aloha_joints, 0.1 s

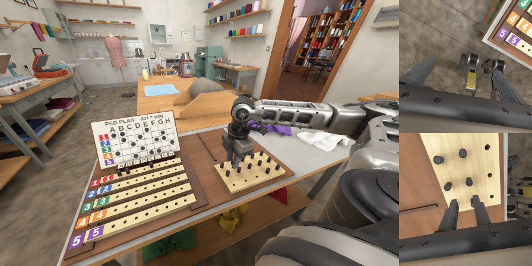R joints 82 87 -84 124 -92 88 -38, 329 -361 78, 0 0 -100, -97 26 0, 28. L joints -29 129 39 127 120 -74 55, 333 228 183, 0 0 -100, 0 -100 0, 110. Torso joints 345. Base. Head -36 33. Camera 112 -52 438, 68 -49 -55, -59 -81 0
[-0.503, 2.245, 0.686, 2.213, 2.088, -1.287, 0.957, 1.00, 1.435, 1.518, -1.474, 2.162, -1.599, 1.539, -0.665, 0.26, 0.345, 0.000, 0.000, 0.000, -0.628, 0.577]

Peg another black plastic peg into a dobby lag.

[-0.503, 2.245, 0.686, 2.214, 2.087, -1.287, 0.958, 1.00, 1.412, 1.711, -1.469, 2.189, -1.585, 1.513, -0.828, 0.26, 0.345, 0.000, 0.000, 0.000, -0.628, 0.577]
